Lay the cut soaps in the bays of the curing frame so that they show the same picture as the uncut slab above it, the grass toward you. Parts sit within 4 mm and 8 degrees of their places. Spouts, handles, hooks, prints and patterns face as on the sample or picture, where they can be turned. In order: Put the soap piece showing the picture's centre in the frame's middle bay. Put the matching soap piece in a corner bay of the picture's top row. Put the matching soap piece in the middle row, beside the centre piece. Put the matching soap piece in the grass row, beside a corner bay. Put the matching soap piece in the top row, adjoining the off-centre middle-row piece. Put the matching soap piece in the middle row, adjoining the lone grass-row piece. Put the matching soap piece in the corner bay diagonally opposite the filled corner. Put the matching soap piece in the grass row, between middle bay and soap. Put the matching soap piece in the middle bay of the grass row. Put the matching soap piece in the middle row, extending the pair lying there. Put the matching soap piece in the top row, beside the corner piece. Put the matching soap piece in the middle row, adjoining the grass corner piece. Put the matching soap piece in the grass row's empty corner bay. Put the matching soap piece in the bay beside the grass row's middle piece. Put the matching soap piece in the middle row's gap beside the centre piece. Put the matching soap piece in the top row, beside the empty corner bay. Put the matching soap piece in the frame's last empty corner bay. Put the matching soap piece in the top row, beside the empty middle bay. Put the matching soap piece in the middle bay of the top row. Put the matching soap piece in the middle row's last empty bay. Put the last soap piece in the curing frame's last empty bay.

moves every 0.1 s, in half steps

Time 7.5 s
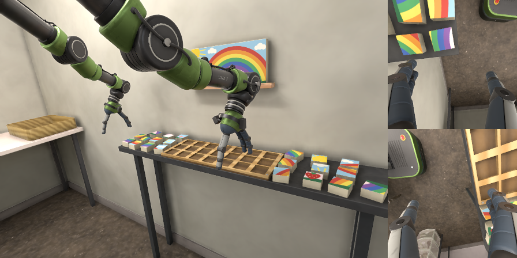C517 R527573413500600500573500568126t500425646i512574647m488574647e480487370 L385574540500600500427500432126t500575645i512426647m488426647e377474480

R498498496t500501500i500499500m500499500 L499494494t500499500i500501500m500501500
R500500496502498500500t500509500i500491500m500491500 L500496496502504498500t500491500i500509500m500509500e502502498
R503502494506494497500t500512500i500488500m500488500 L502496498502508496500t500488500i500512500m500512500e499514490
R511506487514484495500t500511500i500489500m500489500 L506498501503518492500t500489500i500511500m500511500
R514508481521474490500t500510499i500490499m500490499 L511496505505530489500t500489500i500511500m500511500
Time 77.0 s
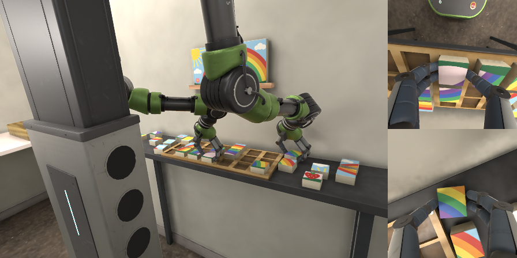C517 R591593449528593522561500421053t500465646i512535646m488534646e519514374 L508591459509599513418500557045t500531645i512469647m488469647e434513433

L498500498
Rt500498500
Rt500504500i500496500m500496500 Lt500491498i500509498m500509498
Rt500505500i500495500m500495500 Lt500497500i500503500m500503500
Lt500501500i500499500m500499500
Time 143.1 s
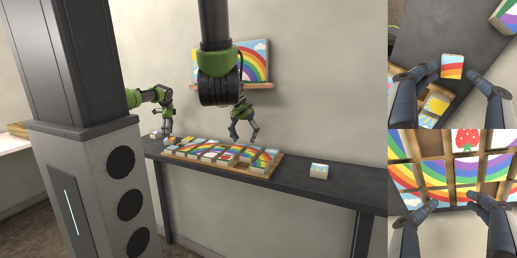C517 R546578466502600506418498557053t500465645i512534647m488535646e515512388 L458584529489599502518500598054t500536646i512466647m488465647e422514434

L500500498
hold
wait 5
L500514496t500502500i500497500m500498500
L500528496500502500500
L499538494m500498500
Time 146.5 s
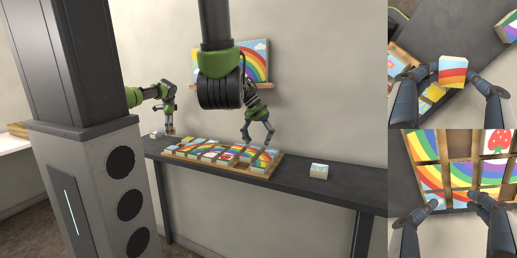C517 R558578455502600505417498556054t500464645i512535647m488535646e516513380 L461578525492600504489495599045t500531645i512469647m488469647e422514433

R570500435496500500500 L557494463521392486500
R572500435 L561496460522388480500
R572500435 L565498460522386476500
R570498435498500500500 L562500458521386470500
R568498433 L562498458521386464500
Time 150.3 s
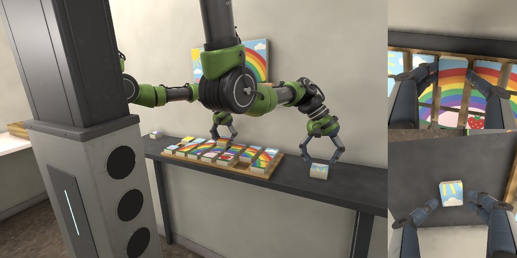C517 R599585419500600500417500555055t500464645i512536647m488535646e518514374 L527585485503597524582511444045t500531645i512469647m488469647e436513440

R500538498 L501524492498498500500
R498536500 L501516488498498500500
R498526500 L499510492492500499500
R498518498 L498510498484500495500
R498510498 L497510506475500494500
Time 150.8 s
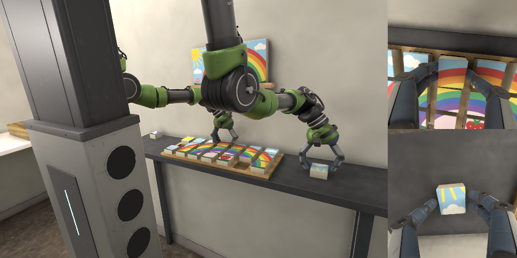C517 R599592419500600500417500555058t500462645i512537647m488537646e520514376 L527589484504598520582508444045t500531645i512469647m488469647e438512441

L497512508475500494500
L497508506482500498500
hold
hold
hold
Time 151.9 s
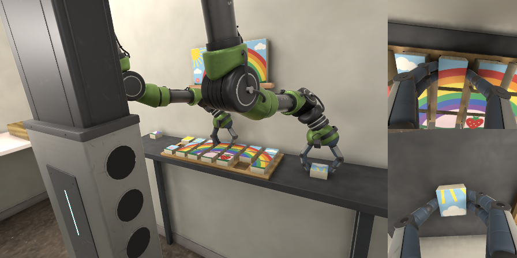C517 R599593419500600500417500555047t500467646i512532647m488532647e520514376 L527590485505600508582500443047t500532645i512467647m488469647e440511445

Rt500505499i500496499m500497500 Li500498500m500497500
Rt500510497i500492498m500493498 Lt500503500m500496500
Rt500515496i500490497m500490497
Ri500490498 Lt500504500i500498500m500495500
R498494500i500489498m500489498 L496500500
R498482500 L496488500i500497500m500494500
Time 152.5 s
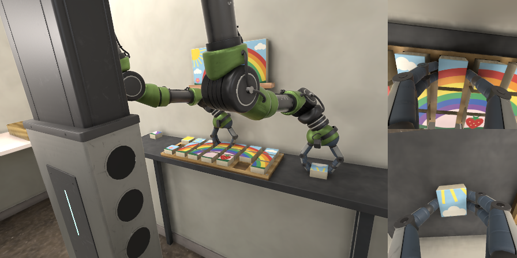C517 R599593419500600500417500555045t500469645i512531646m488531646e520514376 L527590485505600508582500443048t500532645i512467647m488468646e440511445

R498466498 L498472498t500505500
R496444500502502498500 L494454501504504496500i500499500m500494500
R492430501504506496500 L488442503507510491500t500501500m500499500
R477430512505518493500 L473444513513526491500t500499500i500501500m500502500
R458442524507534491500 L460452526515544491500m500503500
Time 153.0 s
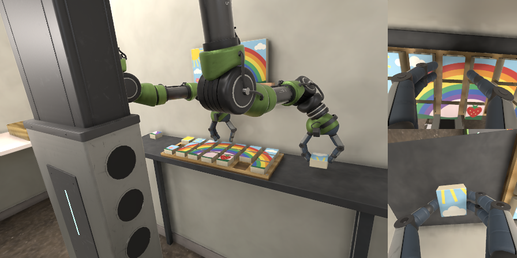C517 R598582420502600502419501558045t500469645i512531647m488531646e517514373 L526581486510599511579499439055t500536645i512465647m488463647e436512442

R431466540513556491500 L442472542522564494500t500499501
R411482556519572488500 L427486557526578498500
R392494568527584489500 L414496566530586503500
R378498575533588491500 L406500571535588507500
R371500580542590496500 L402500573537588511500
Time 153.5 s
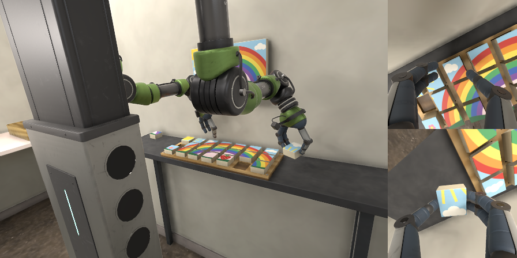C517 R579577432515598513458494591045t500469645i512531647m488531646e513514371 L511578498521595522534514407053t500535646i512466647m488465647e432513442

R369500580546588502500 L400500573539588514500
R369500578547588510500 L402500573538588521500
R369500580544586520500 L402500573535588527500
R371500582539586529500 L404500575531586533500
R371500584531584535500 L405498577528586538500
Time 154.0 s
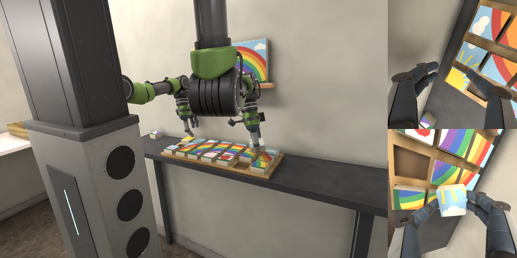C517 R551577450524592532523463590045t500469645i512531647m488531646e512514368 L489578514526591531467539414053t500535646i512466647m488465647e430513443

R371500586518586541500 L405498577522586540500
R372500588504586544500 L405498577514586545500
R372498588494588541500 L405498577506588546500
R372498588487590537500 L405498579502588544500
R370498588489592529500 L405498579498590540500
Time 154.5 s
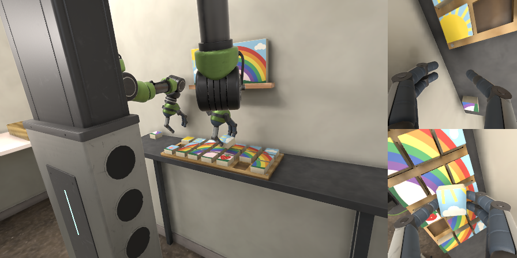C517 R524578469517596521581474553045t500469645i512531647m488531646e514513381 L469578531517595525413527458053t500535646i512466647m488465647e432512450

R370498588490592525500 L405498579495592537500
R367498587493594517500 L403498579495594533500
R369498586497594512500 L403496579495594529500
R369498586503594508500 L405498577494592525500
R373498584507590505500 L410496575494590521500
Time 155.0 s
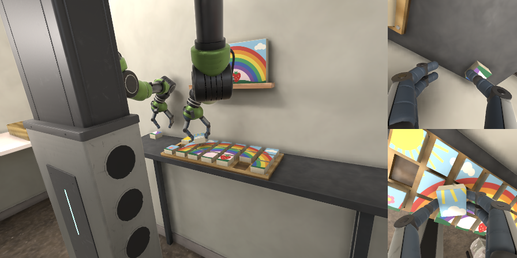C517 R496578487515599504598485489045t500469645i512531647m488531646e510510397 L448578548508599511403505524053t500535646i512466647m488465647e431510457

R385500577510582503500 L422500565495580514500
R402506565510570501500 L433504554497564510500
R424518549510550501500 L453514538499542506500
R447528535508530501500 L470522525498524504500
R472534519 L487528511
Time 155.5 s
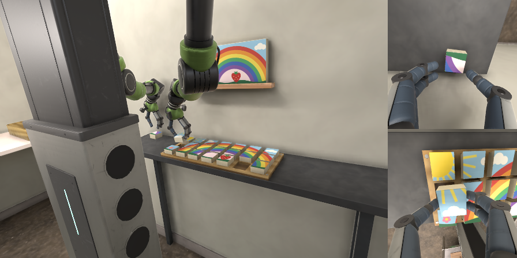C517 R476581501516599502582488445045t500469645i512531647m488531646e502505408 L434581559504600504422500563053t500535646i512466647m488465647e428509462

R489532507 L496528504500504500500
R500522500502502500500 L500518500
hold
hold
hold
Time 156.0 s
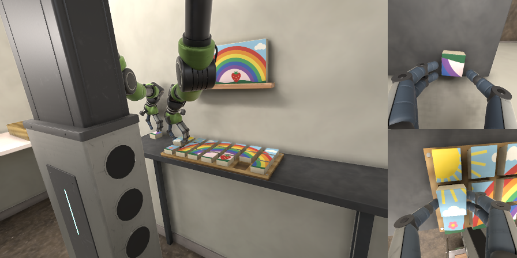C517 R474585502516599503581488442045t500469645i512531647m488531646e501504410 L433585560504600504424500564053t500535646i512466647m488465647e428508464

hold
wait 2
R502498496 L502496496
L504496496
R502498496
hold
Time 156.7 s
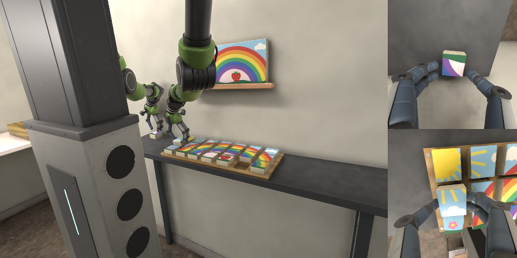C517 R474585502516599503581488443045t500469645i512531647m488531646e501504410 L434584560504600504423500564053t500535646i512466647m488465647e428509463

hold
R500510498 L500512498t500503500i500497500m500498500
R500520498 L502528498500498500500
R494522497 L502536498i500498500
R490514497 L502534496
R494508497499500508500 L500526496m500499500
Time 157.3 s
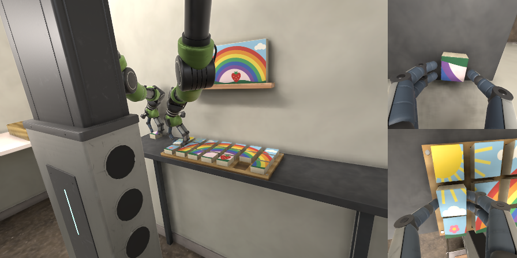C517 R474589502516599503581488442045t500469645i512531647m488531646e501504411 L434590560504600504423501564057t500538646i512463647m488464646e428508465

R502508498497500516500 L500518496
R510510497496500524500 L500508498
R512510499496500524500t500512498m500488497
R510506499498500518500
hold
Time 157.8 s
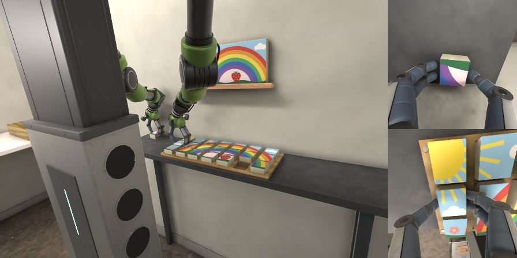C517 R474591502502600500582499443045t500468645i512530647m488530646e504503413 L434593560504600504423500564058t500538646i512463647m488463646e428507466

hold
R502502496
hold
Rt500510498i500492498m500492498 Lt500496500i500504500m500504500
Rt500503500i500497500m500497500 Lt500495500i500505500m500505500
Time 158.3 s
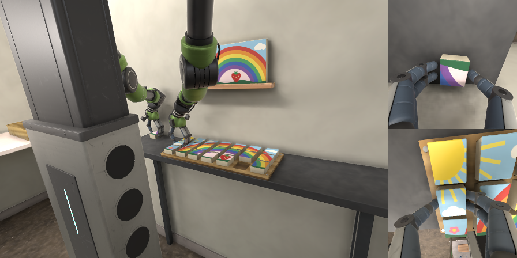C517 R474591502501600500582499443045t500468645i512530647m488530646e504503413 L434593560504600504423501564055t500536646i512465647m488465646e428507466

Rt500499500i500501500m500501500 Lt500495500i500505500
Rt500498500i500502500m500502500 Lt500494500i500505500m500505500
Rt500497500i500503500m500503500 Lt500494500i500505500m500505500
Lt500499500i500501500m500501500
Rt500499500i500503500m500503500 Lt500495498i500504499m500504499
Ri500503500 Lt500489497i500508498m500507498
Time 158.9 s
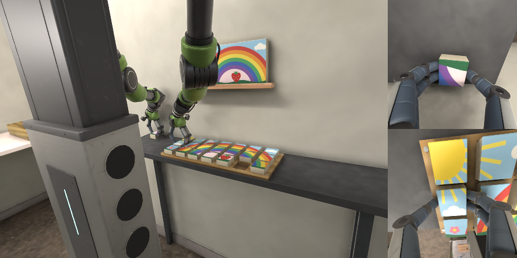C517 R474591503501600500582499443050t500465645i512532647m488532646e504503413 L434593560504600504423501564047t500532646i512469647m488469647e428507466

R504498496i500503500m500503500 L502496498t500485496i500510498m500510498
R504478496500500500500i500504500m500503500 L500484498i500510498
R504452496m500504500 L500468498i500511498m500511498
R503420494i500503500m500502500 L499450494
R507402489i500501500 L503438492
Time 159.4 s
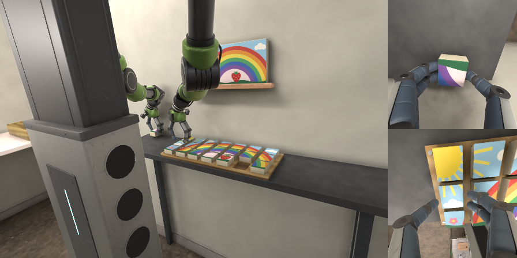C517 R475582502501600500582499443053t500465645i512536646m488535646e504505410 L434587560504600504423500564045t500531645i512469646m488469646e428508465

R518404482i500499500m500499500 L514440479
R536422473502500498500t500499500 L527452465500500498500
R555452461 L545470444500498498500
R570476449502500498500m500500501 L561484426500498496500
R583492440502500498500 L576494409
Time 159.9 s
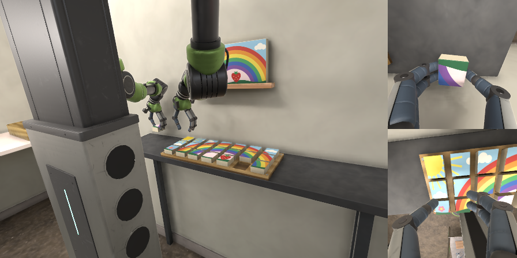C517 R485569495502600501582499443053t500464645i512535646m488535646e508509400 L442580550505600504422502563045t500531645i512469646m488469646e428511455

R588498434504500498500 L583496400502498496500
R590498431 L587498394
R592500431504500498500 L589498393500498496500
R592500433 L589498393500498496500
R592500433502500496500 L589498393499498494500
